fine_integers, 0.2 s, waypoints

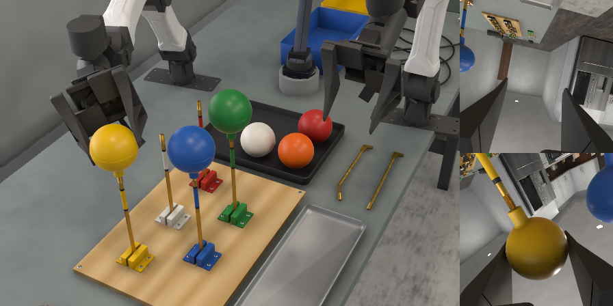R 681 -95 259, 81 59 -3, -56 79 25, 74. L 501 232 267, 91 -13 -40, 14 99 -1, 75. Camera 1339 393 842, -73 -32 -60, -37 93 -4
68108,-9501,25905,-3055,16172,6834,7354,50117,23151,26745,1299,19798,-1031,7500

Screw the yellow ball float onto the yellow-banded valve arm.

68908,-9124,26217,-3340,15905,5890,7447,50124,23099,26646,1364,19870,-1077,7475
